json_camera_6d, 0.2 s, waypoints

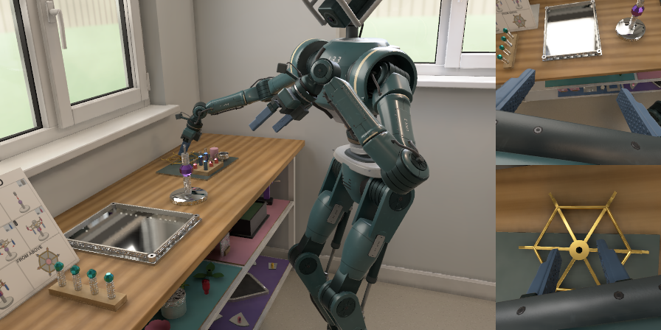R -289 -62 2046, -41 83 38, 20 -32 93, 48. L 49 -102 1205, -67 59 45, 54 -3 84, 110. Base. Camera 660, -3 -94 -33
{"right": {"position": [-0.289, -0.062, 2.046], "rotation": [-0.890, -0.453, 0.040, 0.205, -0.320, 0.925], "gripper": 0.048}, "left": {"position": [0.049, -0.102, 1.205], "rotation": [-0.510, -0.806, 0.299, 0.539, -0.029, 0.842], "gripper": 0.110}, "base": [0.000, 0.000, 0.000]}

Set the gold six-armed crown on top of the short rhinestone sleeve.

{"right": {"position": [-0.292, -0.050, 2.050], "rotation": [-0.890, -0.454, 0.040, 0.205, -0.320, 0.925], "gripper": 0.048}, "left": {"position": [0.049, -0.102, 1.205], "rotation": [-0.510, -0.806, 0.299, 0.539, -0.029, 0.842], "gripper": 0.110}, "base": [0.000, 0.000, 0.000]}
